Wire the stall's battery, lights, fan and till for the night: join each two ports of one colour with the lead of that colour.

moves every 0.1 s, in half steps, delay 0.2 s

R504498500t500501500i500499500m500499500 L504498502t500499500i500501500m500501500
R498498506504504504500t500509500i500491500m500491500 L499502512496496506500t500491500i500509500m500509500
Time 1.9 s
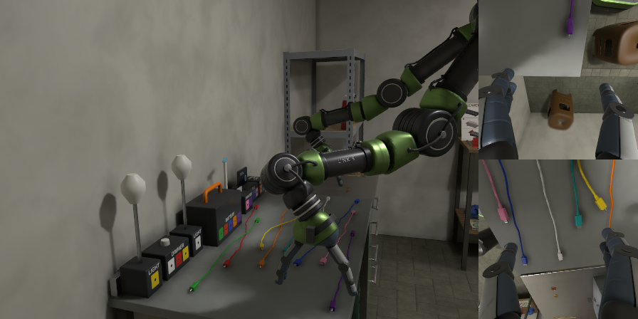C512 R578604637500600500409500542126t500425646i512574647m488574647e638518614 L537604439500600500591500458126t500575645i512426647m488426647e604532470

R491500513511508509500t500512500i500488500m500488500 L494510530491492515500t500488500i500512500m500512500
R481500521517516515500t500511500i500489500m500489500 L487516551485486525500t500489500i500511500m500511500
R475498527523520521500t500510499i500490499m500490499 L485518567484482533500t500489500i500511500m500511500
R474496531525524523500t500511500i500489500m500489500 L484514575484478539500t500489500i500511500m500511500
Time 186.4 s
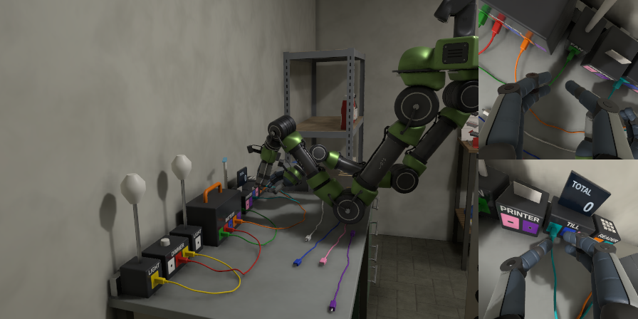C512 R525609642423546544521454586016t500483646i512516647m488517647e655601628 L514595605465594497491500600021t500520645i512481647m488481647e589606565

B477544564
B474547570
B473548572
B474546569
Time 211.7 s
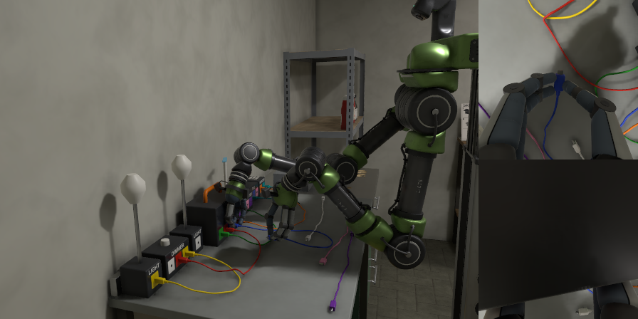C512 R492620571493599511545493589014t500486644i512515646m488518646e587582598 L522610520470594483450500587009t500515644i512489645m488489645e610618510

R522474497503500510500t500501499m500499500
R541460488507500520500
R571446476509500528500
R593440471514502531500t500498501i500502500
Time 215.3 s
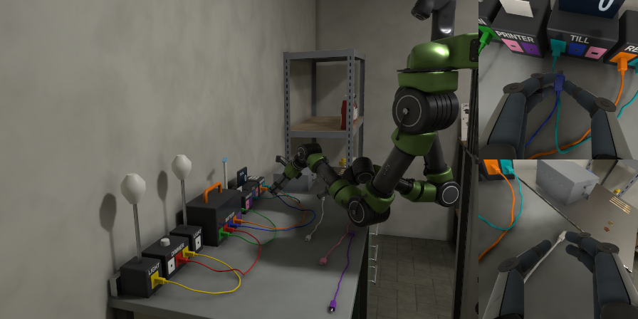C512 R584617645481545587585463538021t500481645i512519647m488519646e690613619 L530615649433574512523506597009t500515644i512489645m488489645e599605553

L490502509500504502500
hold
L500498498
hold
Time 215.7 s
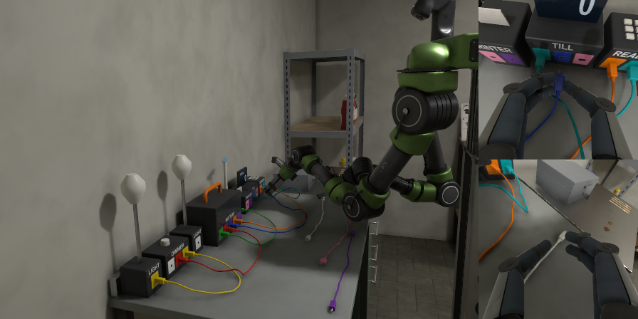C512 R584617645481545587585463538021t500481645i512519647m488519646e690613619 L526616655432572515528506596009t500515644i512489645m488489645e597602557

hold
hold
R500498496 L500498494
R500498494
L500498494t500466479i500529483m500529484
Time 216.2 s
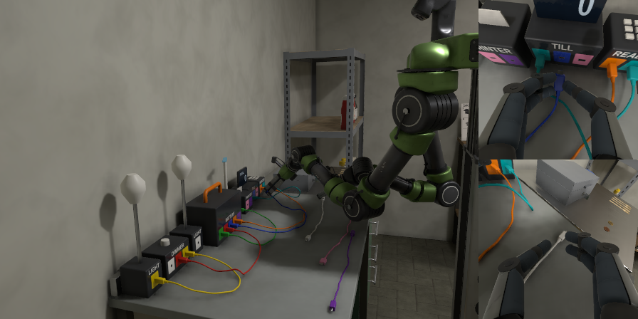C512 R584617645481545587585463538021t500481645i512519647m488519646e690613619 L526617655432572515528506596009t500515644i512489645m488489645e597602557

hold
R502500496
hold
hold
hold
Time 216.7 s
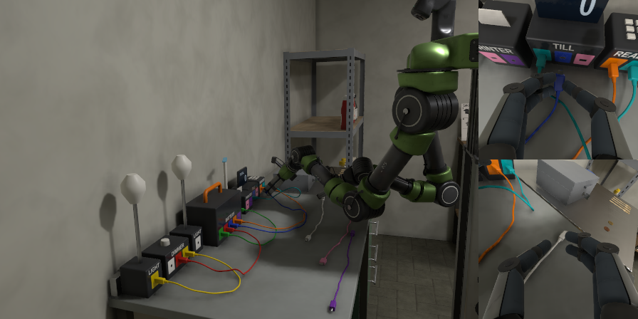C512 R584617645481545587585463538021t500481645i512519647m488519646e689613619 L526617655432572515528506596009t500515644i512489645m488488645e597602556

L494500498497500486500
L488500501495502472500
R500498498 L482500503492502462500
L482502505490504456500
L480502505490504454500
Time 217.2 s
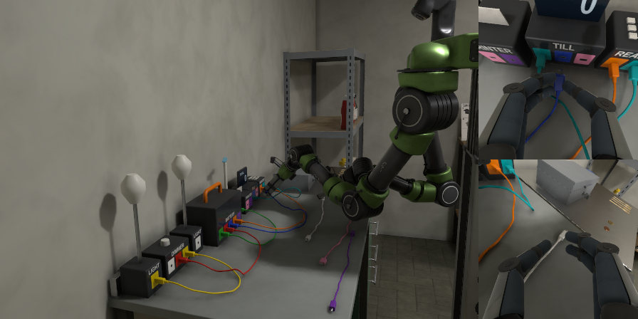C512 R584618644481545587585463538021t500481645i512519647m488519646e689613619 L525617655436576514528506596009t500515644i512489645m488488645e595601558

L480502505490504454500
L480502503490504454500
L480502503490504454500
L480502503490504454500
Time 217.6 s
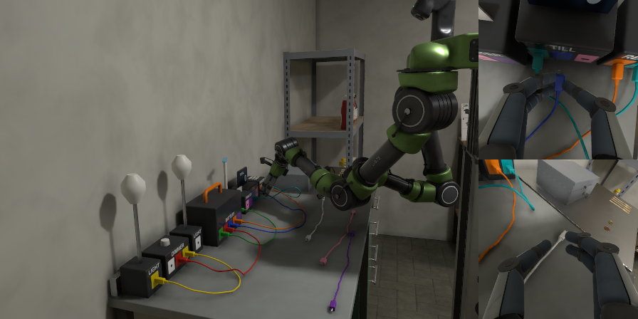C512 R584618645481545587585463538021t500481645i512519647m488519646e689613619 L523618656456589511531504595009t500515644i512489645m488488645e586593563

L480502503490504456500
L480500505492502468500
L478500503
L482500503500500492500
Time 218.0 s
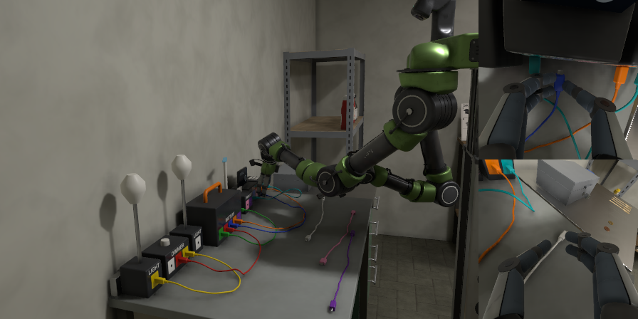C512 R584617645481545587585463538021t500481645i512519647m488519646e689613619 L520619657479597506534501594009t500515644i512489645m488488645e577583569

L486500503
L488500503
L490500503
L490498501
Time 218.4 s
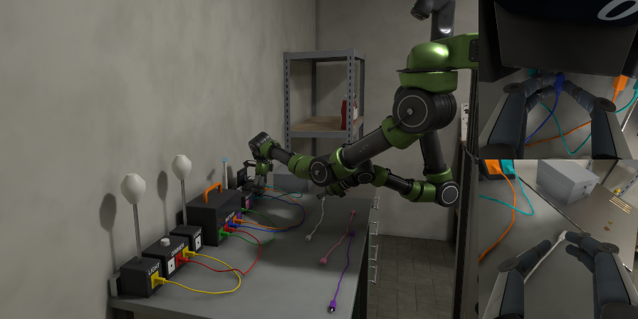C512 R584617645481545587585463538021t500481645i512519647m488519646e689613619 L517619658487599504534500594009t500515644i512489645m488488645e572576571

L492496500
L494496500
hold
hold
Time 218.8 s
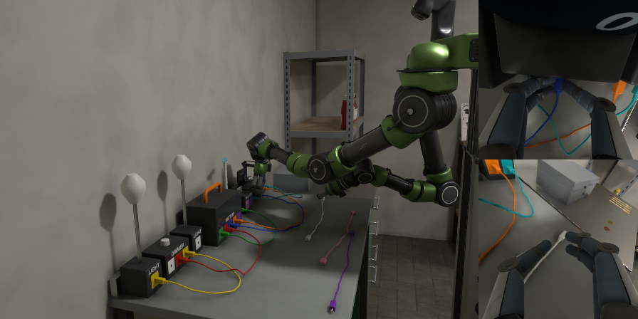C512 R584617645481545587585463538021t500481645i512519647m488519646e689613619 L516620658487599505534500594009t500515644i512489645m488488645e571574572

hold
L494498500500492502500
L492498502500486502500
L490498505502478502500
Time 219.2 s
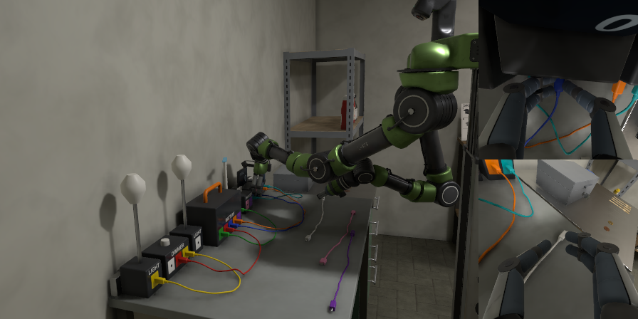C512 R584617645481545587585463538021t500481645i512519647m488519646e689613619 L516620658487599504534500594009t500515644i512488645m488488645e570574572

L486498505502476502500
hold
hold
hold
